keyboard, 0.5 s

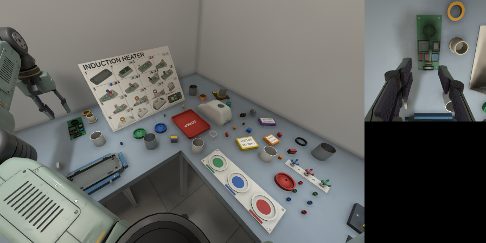R -499 346 432, 0 100 0, 80 0 59, 44. Base. Camera 467, 0 68 73, 100 0 0

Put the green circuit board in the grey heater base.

B 28 14 1.8
